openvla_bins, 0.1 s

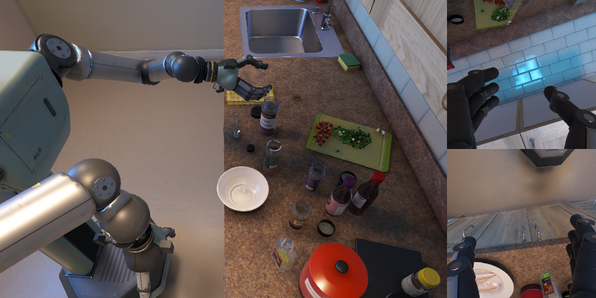R -152 255 639, 2 63 78, 8 -78 63, 126, tips 0 -75 145, 23 74 147, 0 74 147, -23 74 147. L 120 -212 868, 97 6 23, 0 -96 28, 64, tips 0 41 145, 23 -40 146, 0 -40 147, -23 -40 147. Camera 828, -2 -63 -78

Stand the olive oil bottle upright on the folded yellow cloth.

128 128 128 128 128 128 255 128 128 128 128 128 128 128 128 128 128 128 128 122 149 111 124 143 143 130 128 128 128 128 128 128 128 128 128 128 128 128
